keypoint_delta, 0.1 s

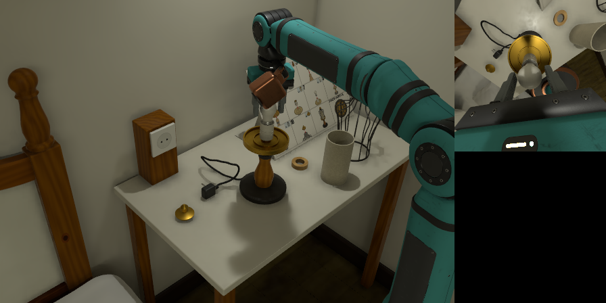R 114 661 1087, 0 100 -1, 97 0 23, 58. Camera 938, 0 59 81, 100 -1 0

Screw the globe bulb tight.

R500500500538500509460500491
